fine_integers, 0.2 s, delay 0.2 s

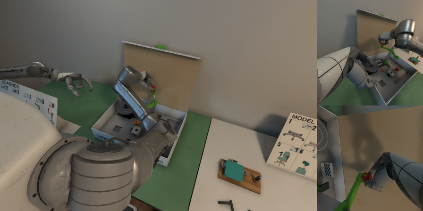R 722 -41 1041, 31 -59 -75, 86 50 -4, 7, tips 16 34 134, 17 66 135, 7 48 68, -11 46 60. L 497 260 1077, -20 -70 -68, -96 28 0, 50, tips 13 -18 134, 25 -84 135, 7 -84 135, -11 -43 72. Base. Camera 19 -368 1678, 65 26 -72, 39 -92 2
72233,-4094,104054,12194,21619,-5195,747,1576,3354,13406,1664,6597,13547,700,4845,6756,-1105,4627,5999,49679,26036,107679,14500,-19288,6271,4969,1323,-1782,13373,2542,-8351,13534,660,-8391,13535,-1067,-4349,7163,0,0,0

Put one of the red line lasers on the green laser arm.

72368,-3976,103290,12111,21950,-5549,0,1675,5102,12860,1991,4849,12940,694,4794,6794,-1103,4612,6031,49687,26041,107674,14507,-19292,6261,4930,1321,-1775,13358,2574,-8361,13521,657,-8410,13540,-1068,-4384,7160,3,2,0
